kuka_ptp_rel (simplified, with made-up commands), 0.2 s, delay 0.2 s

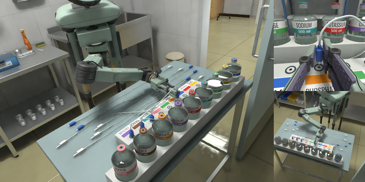R joints 23 104 -108 137 2 -92 -67, 698 292 99, 94 32 -8, 33 -95 0, 14. Torso joints 584. Base. Camera 1464 -99 666, -82 21 -53, 31 94 -12

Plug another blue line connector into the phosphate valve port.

PTP_REL {A1 -0.20, A2 -0.39, A3 -0.67, A4 -0.16, A5 -0.66, A6 -0.15, A7 0.21}
GRIP(0.0)
